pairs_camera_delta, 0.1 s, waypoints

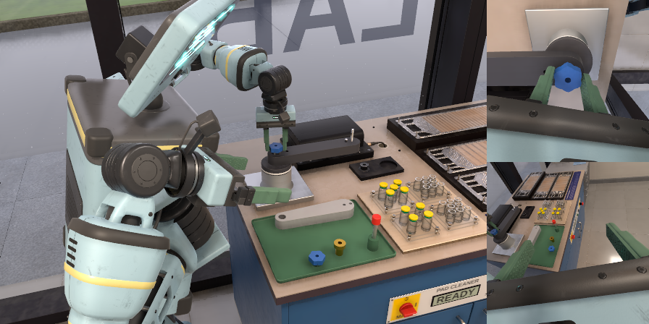R 25 26 738, 80 8 60, 53 39 -75, 110. L 96 -47 1401, 5 85 52, -100 4 2, 40. Base. Camera 860, -5 -85 -52

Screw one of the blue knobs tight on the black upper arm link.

R: position x=+0 y=+0 z=+0 rotation rx=-0.1 ry=+0.0 rz=+0.1 | L: position x=+0 y=-1 z=-1 rotation rx=+2.7 ry=+42.9 rz=+26.4 grip=-10 | base forward=+0 left=+0 turn_left=+0.0
